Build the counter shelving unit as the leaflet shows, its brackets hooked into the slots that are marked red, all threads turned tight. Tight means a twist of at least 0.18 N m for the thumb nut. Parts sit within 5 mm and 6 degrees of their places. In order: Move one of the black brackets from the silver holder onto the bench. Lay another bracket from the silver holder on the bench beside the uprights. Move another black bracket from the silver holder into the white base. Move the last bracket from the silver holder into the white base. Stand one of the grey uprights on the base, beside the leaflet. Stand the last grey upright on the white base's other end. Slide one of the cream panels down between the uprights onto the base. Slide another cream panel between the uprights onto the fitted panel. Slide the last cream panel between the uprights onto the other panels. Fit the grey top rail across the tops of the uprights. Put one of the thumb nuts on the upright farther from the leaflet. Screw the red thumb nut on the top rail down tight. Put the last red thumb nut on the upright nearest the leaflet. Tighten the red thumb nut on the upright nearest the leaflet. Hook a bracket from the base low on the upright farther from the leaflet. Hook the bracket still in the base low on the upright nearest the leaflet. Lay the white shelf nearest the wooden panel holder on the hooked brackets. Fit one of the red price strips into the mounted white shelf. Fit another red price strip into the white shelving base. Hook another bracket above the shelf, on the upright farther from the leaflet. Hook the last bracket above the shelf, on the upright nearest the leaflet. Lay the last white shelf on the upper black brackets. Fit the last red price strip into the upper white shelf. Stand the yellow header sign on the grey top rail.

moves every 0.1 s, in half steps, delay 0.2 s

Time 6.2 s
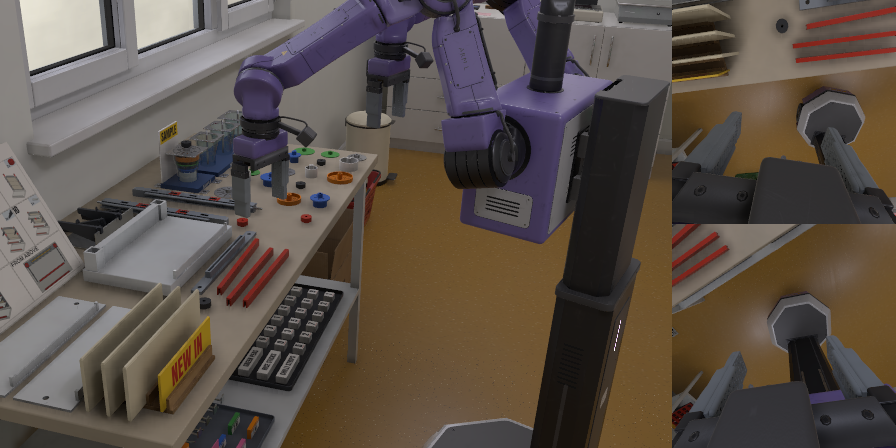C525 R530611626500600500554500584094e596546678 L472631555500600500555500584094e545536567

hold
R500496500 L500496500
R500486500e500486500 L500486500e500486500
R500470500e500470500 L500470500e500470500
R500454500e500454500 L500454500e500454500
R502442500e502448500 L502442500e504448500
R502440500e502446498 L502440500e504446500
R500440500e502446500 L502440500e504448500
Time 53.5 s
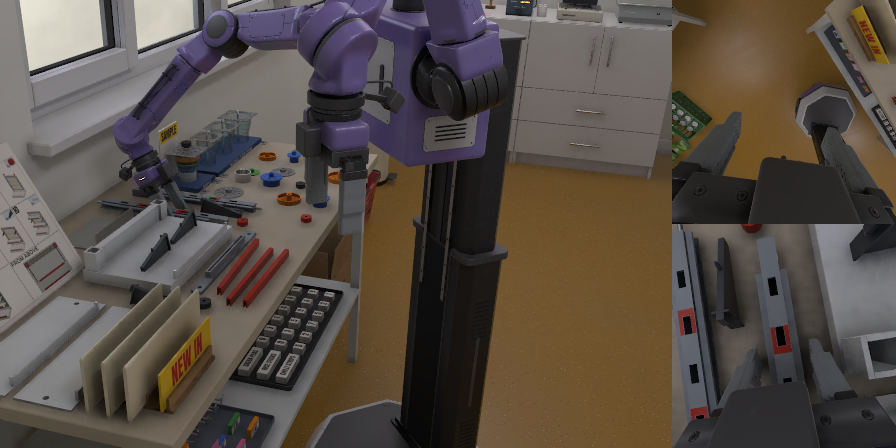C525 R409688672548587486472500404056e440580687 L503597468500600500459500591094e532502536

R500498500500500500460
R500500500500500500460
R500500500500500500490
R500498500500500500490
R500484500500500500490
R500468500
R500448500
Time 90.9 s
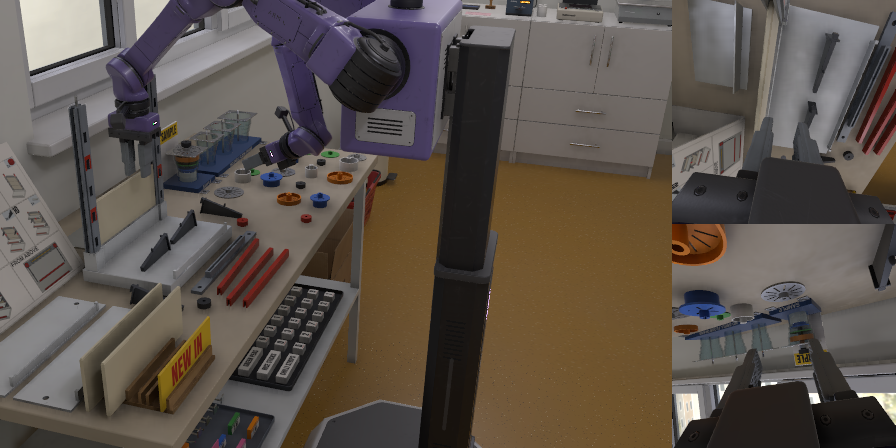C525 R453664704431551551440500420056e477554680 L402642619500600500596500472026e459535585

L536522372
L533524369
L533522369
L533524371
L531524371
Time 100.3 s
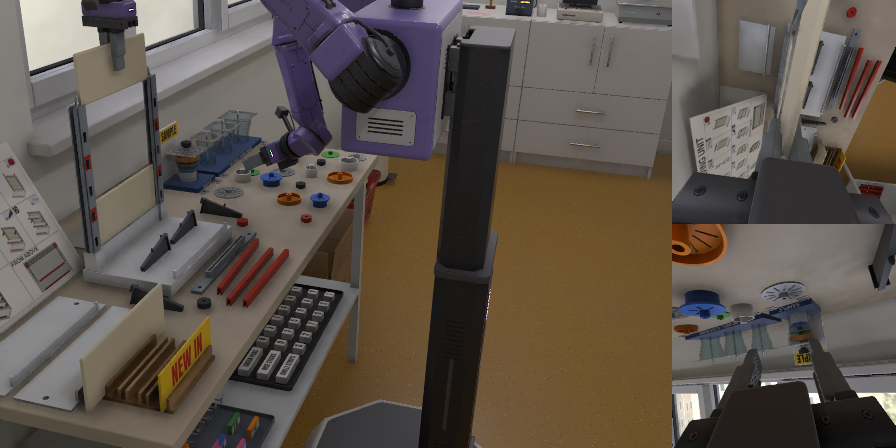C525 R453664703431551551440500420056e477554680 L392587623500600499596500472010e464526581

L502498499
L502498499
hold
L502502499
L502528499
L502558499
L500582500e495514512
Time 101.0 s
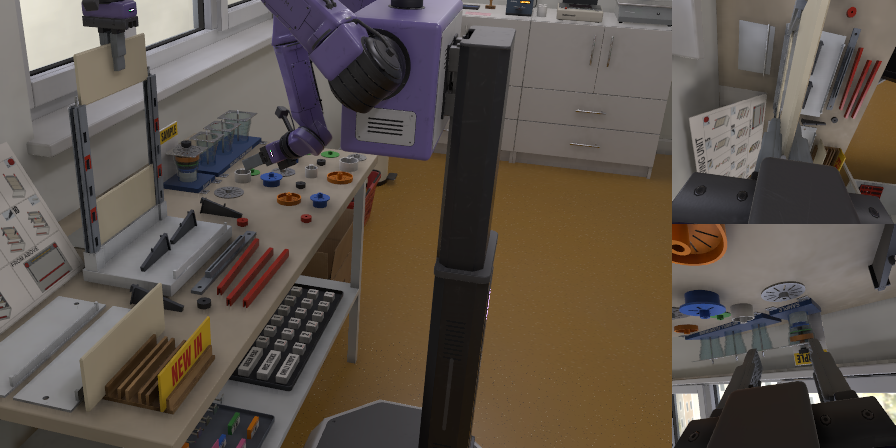C525 R453664703431551551440500420056e477554680 L392588623500600499596500472010e464526580

L500588500e493518514
L500588500
L502588499
L502588499
L502588499
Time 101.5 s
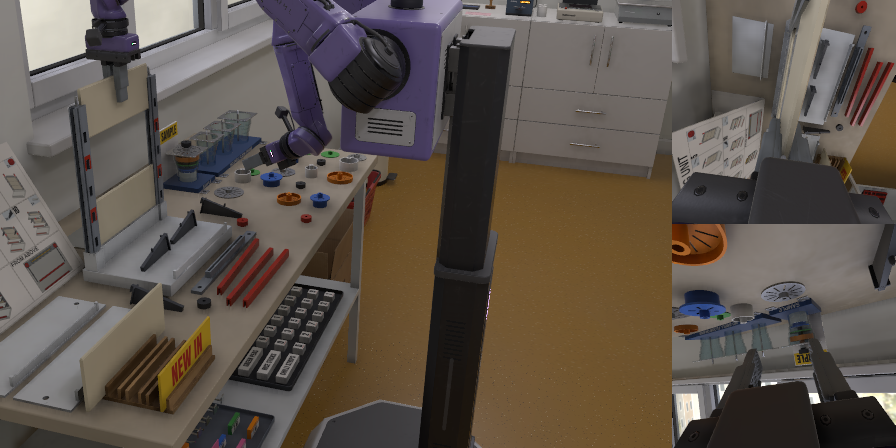C525 R453664704431551551440500420056e477554680 L392605623500600499596499472010e463529582

L502588499
L500588500
L500586500
L500582500
L501562498
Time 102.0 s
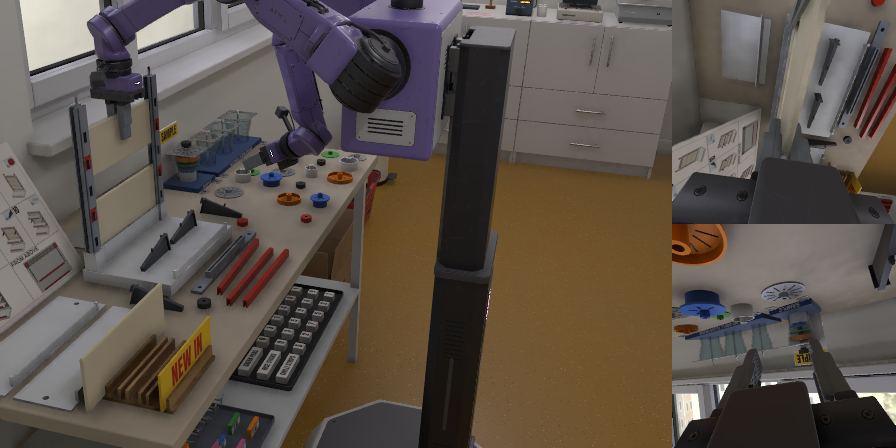C525 R453664703431551551440500420056e477554680 L392625623500600499596499472010e459536585

L502540499
L502520499
L502510499
L500504500
hold
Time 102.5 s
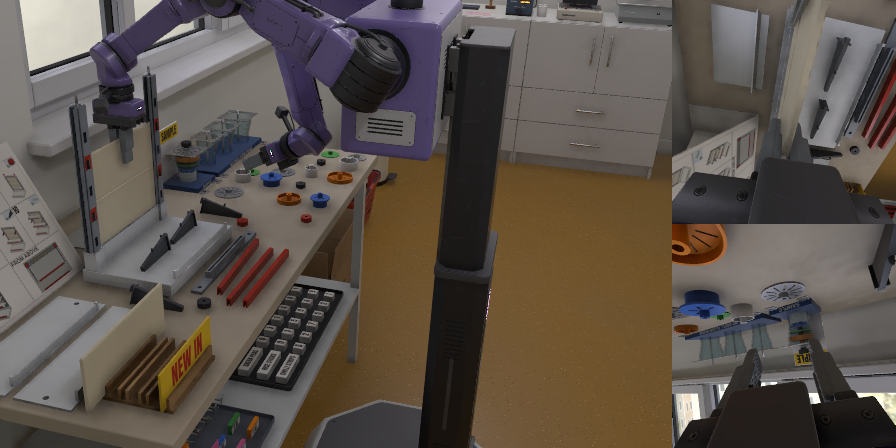C525 R453664703431551551440500420056e477554680 L392636623500600499596500472010e456542586

L500504500
hold
hold
R502502499487508497471 L502504499500500500516
R502504499474516495500
R504506499462522492500 L500500500
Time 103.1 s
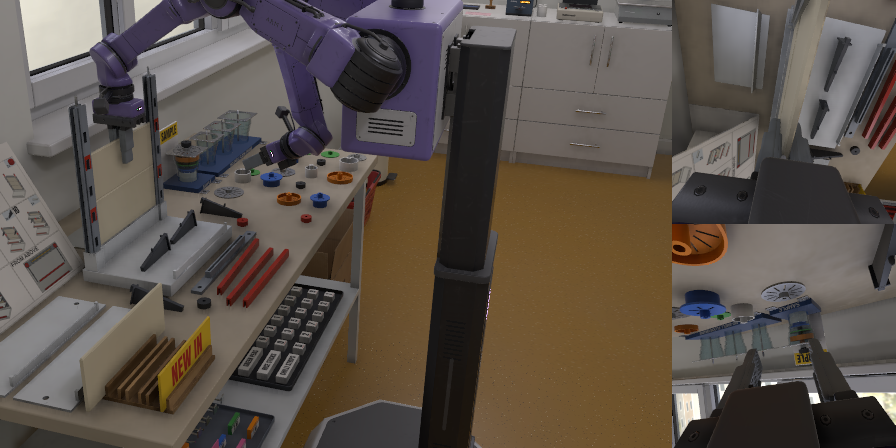C525 R453664703431551551440500420056e477554680 L392636623500600499596500472010e456542586

R503506497459522493500 L500492500
R505506496459522493500 L500466500
R505506496459522493500 L502438499
R505506496460524490500 L500416500
R505504496462526490500 L508412498
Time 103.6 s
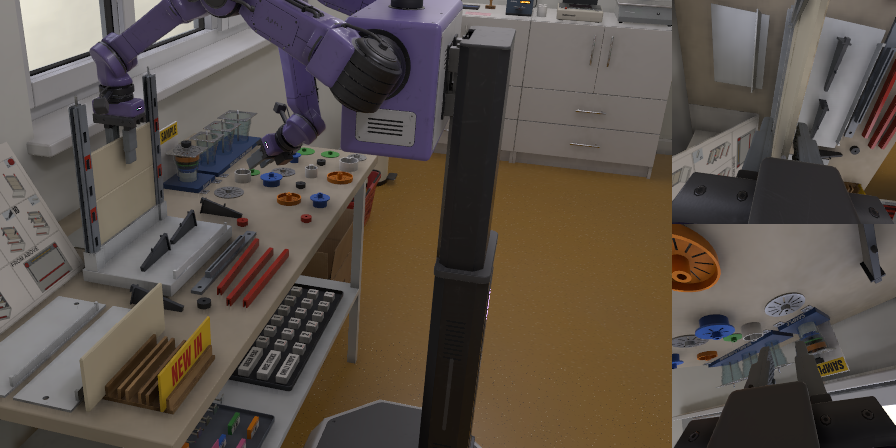C525 R454665703441566546429485431027e480546688 L392635623500600499596500472026e456541586

R505504495464528489500 L544424488e545428490
R505504495465530487500 L582442474e567406486
R507504494465530487500 L598466450
R507502496467530486500 L589488430
R507502496467530486500 L564518406
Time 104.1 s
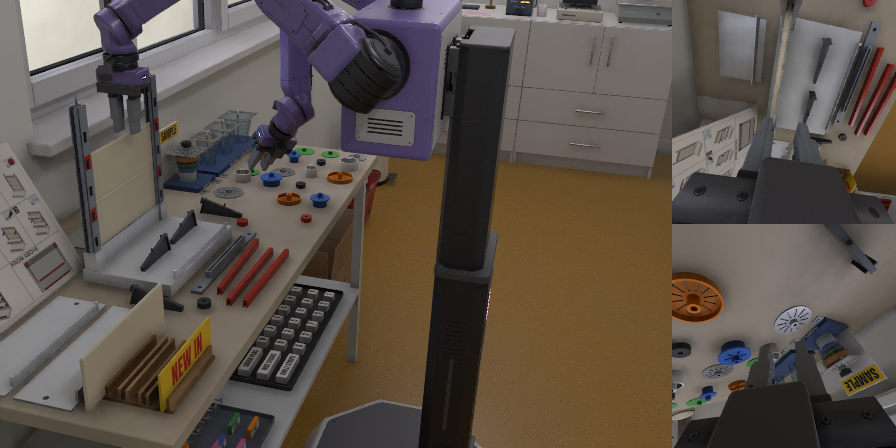C525 R455667702455582536416474453027e486539697 L398619621500600500596500472026e464528583

R503502495467532486500 L538542388
R503504495469532486500 L522556376
R505504495472534483500 L519558372
R507502496474534480500 L519556372
R509502494476534480500 L521556372500498500500e485498446
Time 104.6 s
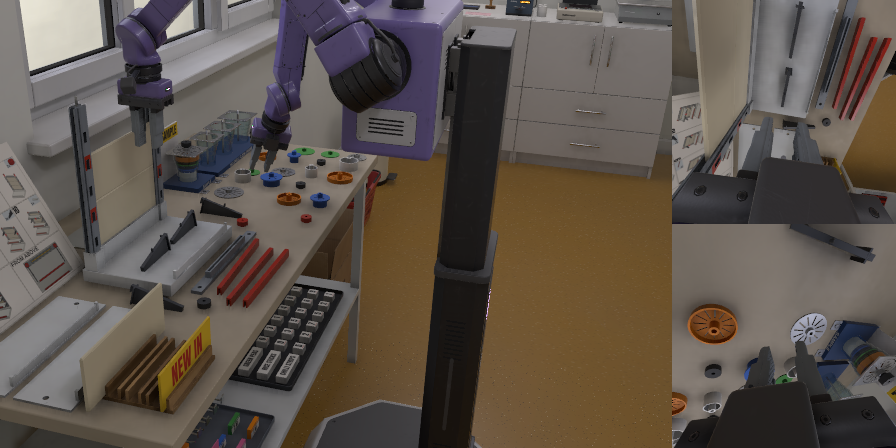C525 R456667701471593523405475481027e490535699 L411622601500600500596500472026e471516573

R502498491476534482500e459520318 L519556373
R497498490476534482500e467536341 L519558373
R501498489476536480500e480536402 L517558373
R506500492478534479500e488528462 L520556374
R508500498484524486500 L520554376
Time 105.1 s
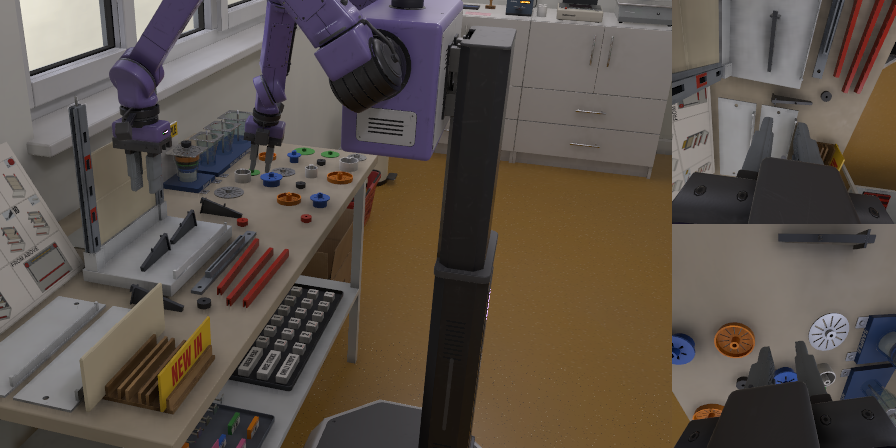C525 R458668700489599510401488510027e483535671 L416635573500600500596500473026e468515560

R506500500492512492500 L520556376
L520556374
L519556371
L519556371
L517554381
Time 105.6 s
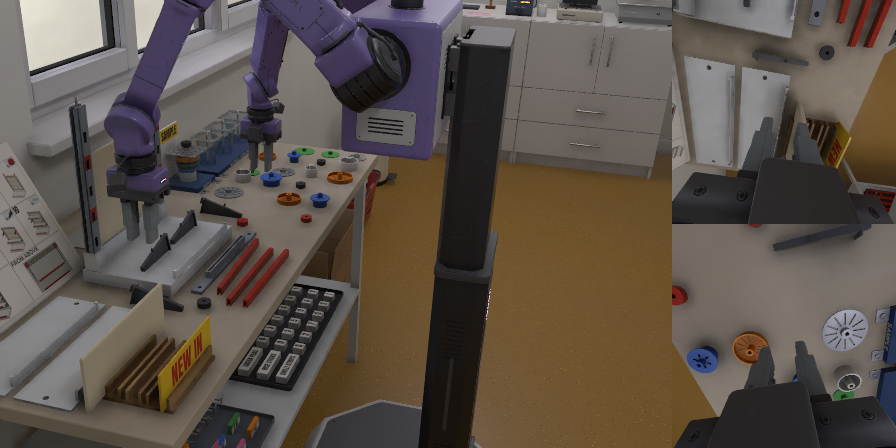C525 R459668700500600500404500526027e482539666 L420647546500600500596500472026e463520544

L513538418498498501500
L507518459
hold
hold
hold
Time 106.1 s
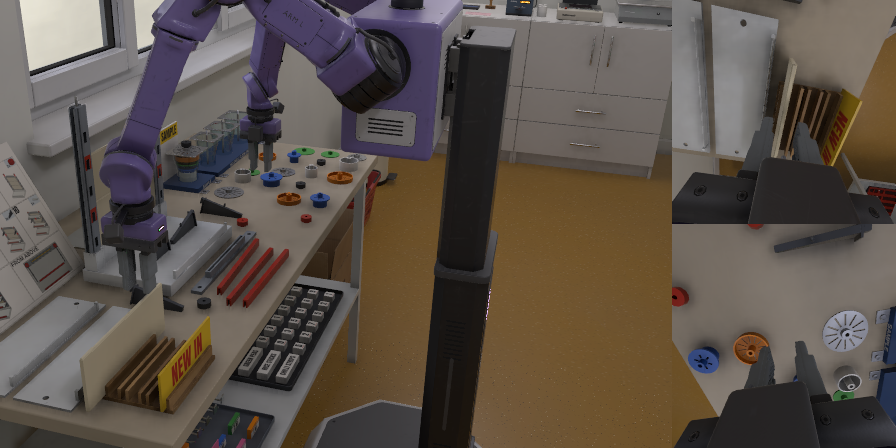C525 R459668699500600500404500526027e482539666 L423657524500600500596500473026e461528529

hold
hold
L491512475
L485526452502502501500
L483546445
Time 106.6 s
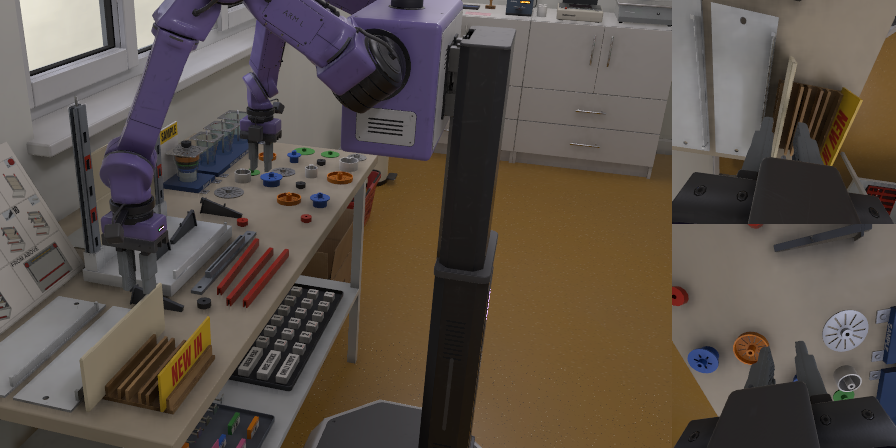C525 R459668700500600500404500526027e482539666 L423657524500600500596500473026e461527529

L487562452
L490572463
L492574471
L495564481498500501500
L497550490
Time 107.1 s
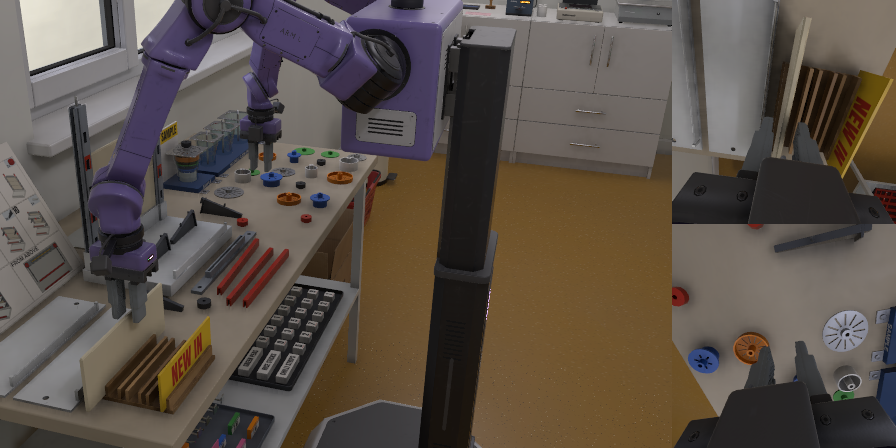C525 R459668699500600500404500526027e482539666 L420667514500600501596500472026e458538521

L499528496
L500512500
hold
hold
hold
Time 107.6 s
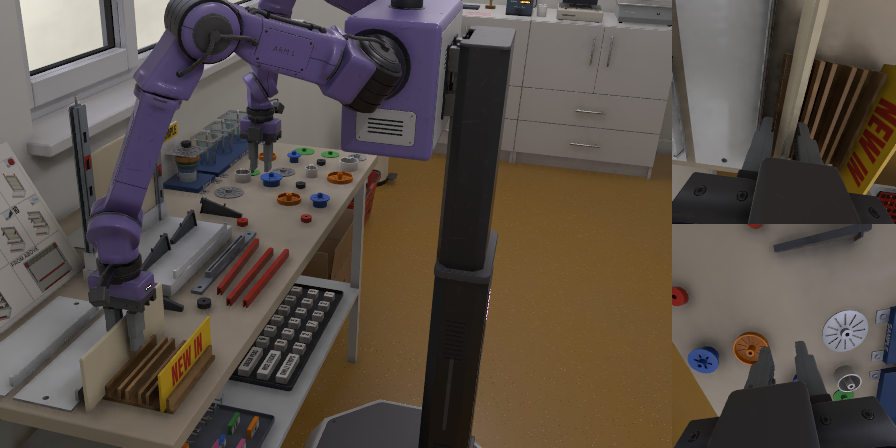C525 R458668700500600500404500526027e482539666 L419677512500600500596500472026e455546519

L500500500500500500474
hold
hold
hold
L500494500
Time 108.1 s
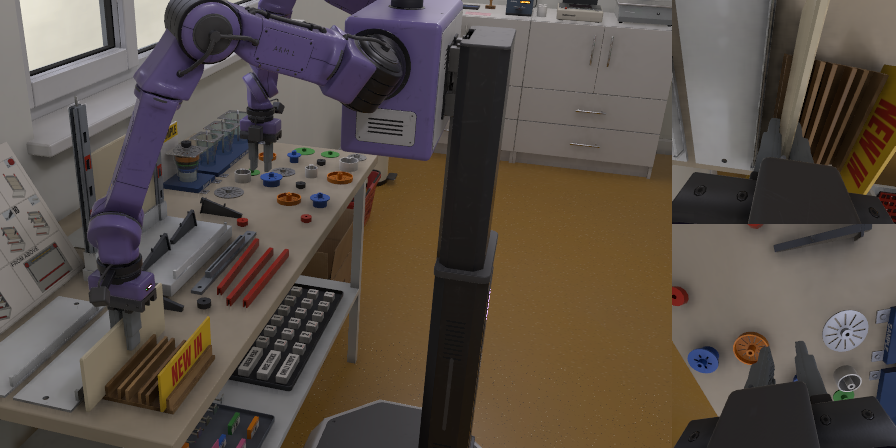C525 R459668700500600500404500526027e482539666 L419677512500600500596500472010e455546520

L500468500
L500436500
L500406500e532424512
L501388502
L501382502
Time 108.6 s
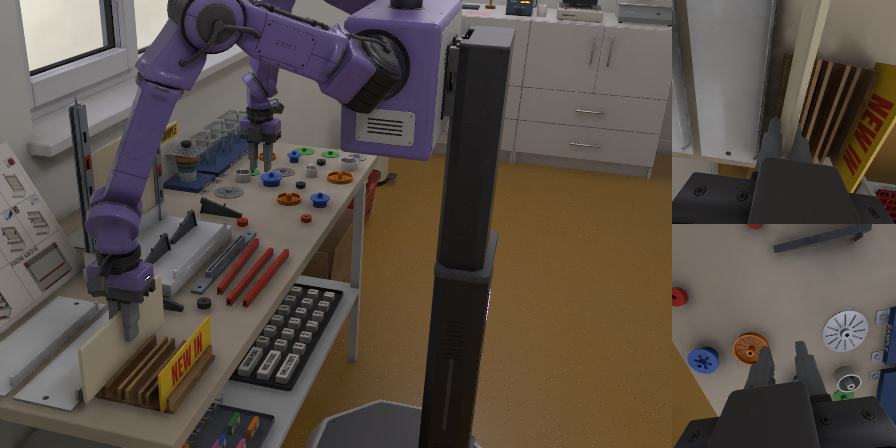C525 R458668699500600500404500526027e482539666 L419671512500600500596500472010e456543520

L500384508
L495400541
L489416580
L482426610
L481430621
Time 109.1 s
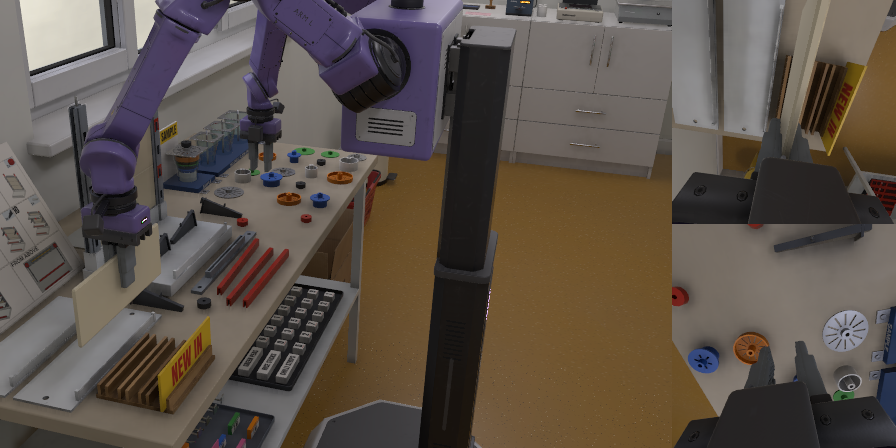C525 R459668699500600500404500526027e482539666 L419647515499600500596501473010e466525523

L481432621
L483432621
L484430618e521466571
L484426618e525470570
L486424618e528474565
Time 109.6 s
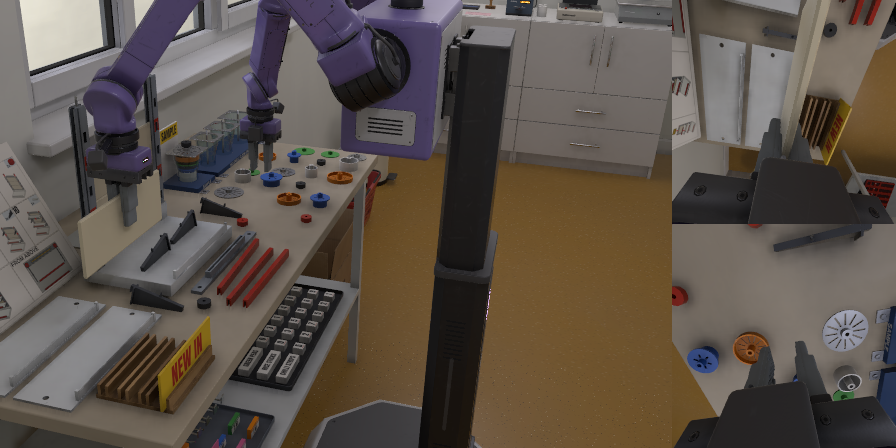C525 R458668700500600500404500526027e482539666 L415632541500600500596500473010e470515539

L486424618e528478559
L486422618e527482555
L488422615e524486551
L488422615e522490550
L488422615e517494549
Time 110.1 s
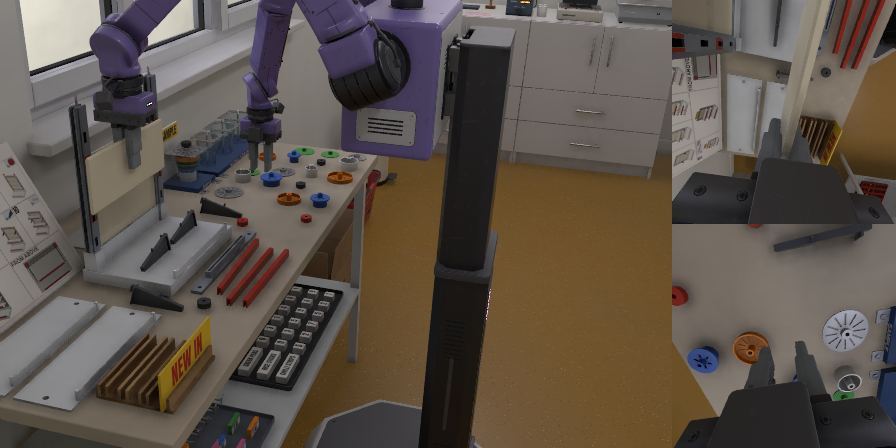C525 R459668700500600500404500526027e482539666 L411615567500600500596500473010e476509554

L486422616e513498548
L486422616e507502548
L483424614e500508548
L478424612e492516548
L469426608e480526547
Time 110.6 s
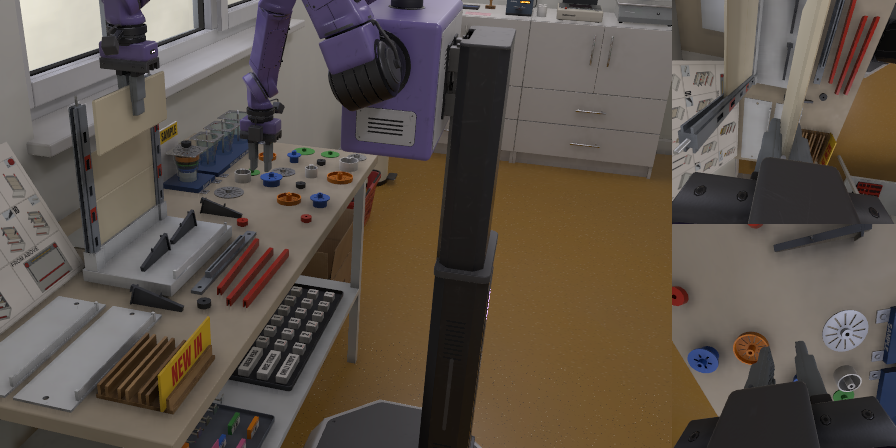C525 R459668700500600500404500526027e482539666 L408598592500600500596500473010e480508565

L460424606502502499500e467536548
L452426604
L450430597
L462452566
L480474532
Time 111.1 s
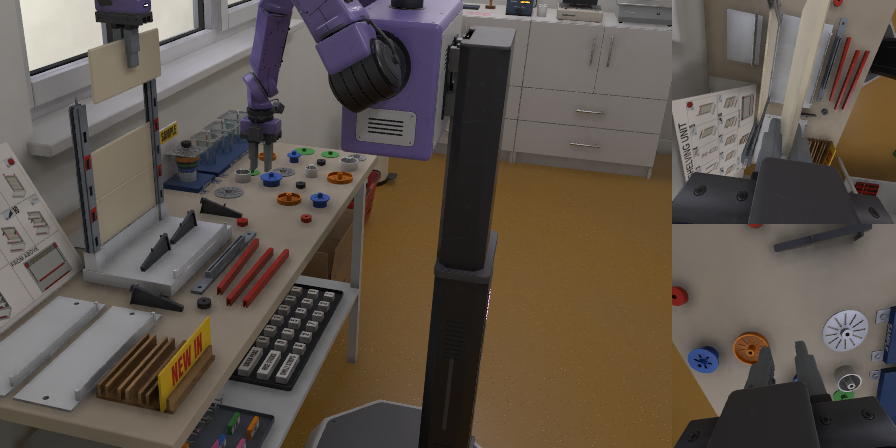C525 R459668700500600500404500526027e482539666 L401582615500600500596499472010e475514576

hold
hold
hold
L488508503
L475520507498500501500
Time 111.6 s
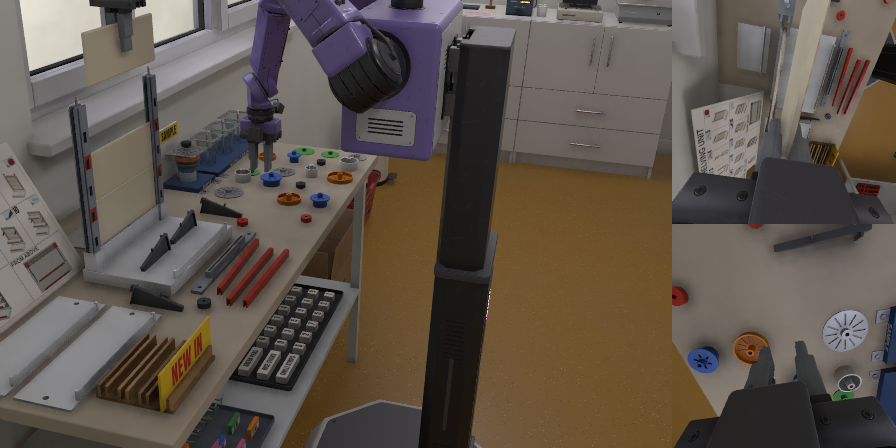C525 R459668700500600500403500526027e482539666 L397577622500600500596500472010e470520580

L471528506
L476530504
L488530501
L498528501
L502526499
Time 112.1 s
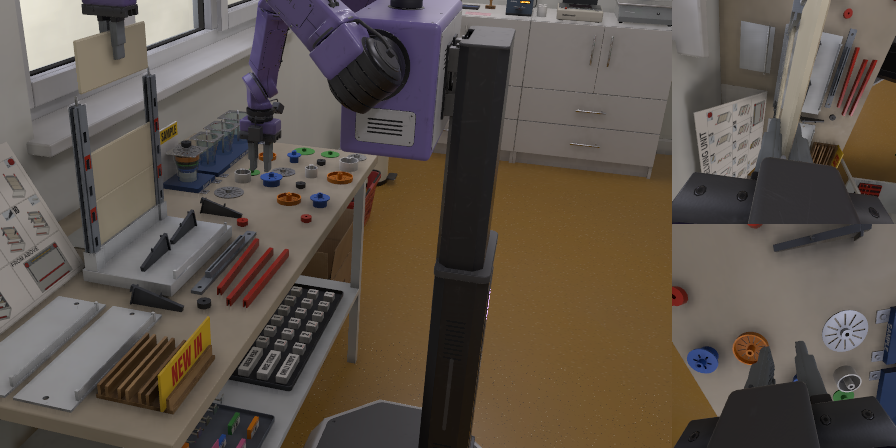C525 R458668700500600500404500526027e482539666 L392582623500600500596500472010e466524581

L502522499
L500514500
hold
hold
hold
